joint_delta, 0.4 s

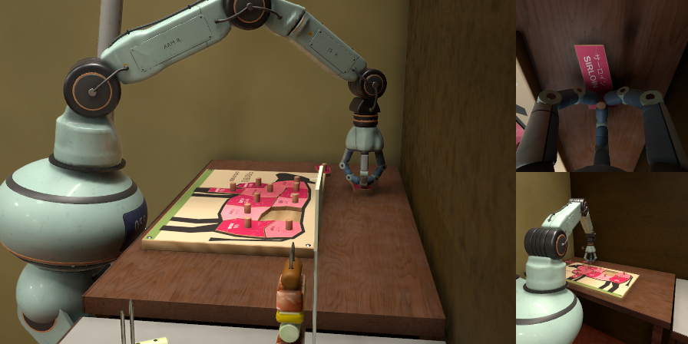R joints -21 50 70 -3 53 52, 565 231 15, 0 1 -100, 87 -49 0, 10, tips 0 -14 133, 11 6 134, -11 6 133. Torso joints 277. Base. Camera 524 -1312 424, -14 96 -24, 99 14 0

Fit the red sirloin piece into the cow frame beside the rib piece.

R500497500500503500490t500511493i487493489m515492488
